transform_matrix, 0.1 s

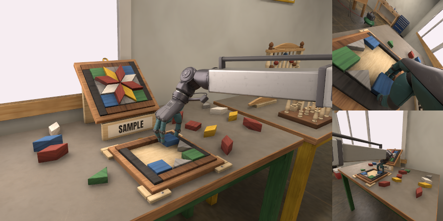R 735 372 883, 0 -1 -100, -22 98 -1, 49, tips 15 14 122, 23 78 123, 6 78 123, -8 29 64, -17 31 57. Base. Camera -7 728 1281, 85 -39 -34, -40 -91 5
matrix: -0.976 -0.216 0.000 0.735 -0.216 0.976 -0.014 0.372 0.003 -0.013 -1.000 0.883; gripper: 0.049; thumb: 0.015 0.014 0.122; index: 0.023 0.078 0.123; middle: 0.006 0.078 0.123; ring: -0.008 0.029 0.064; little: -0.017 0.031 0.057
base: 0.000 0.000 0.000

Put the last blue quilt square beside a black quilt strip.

matrix: -0.976 -0.216 -0.001 0.737 -0.216 0.976 -0.014 0.370 0.004 -0.014 -1.000 0.882; gripper: 0.034; thumb: 0.015 0.021 0.121; index: 0.023 0.075 0.123; middle: 0.006 0.073 0.122; ring: -0.008 0.029 0.063; little: -0.016 0.031 0.058
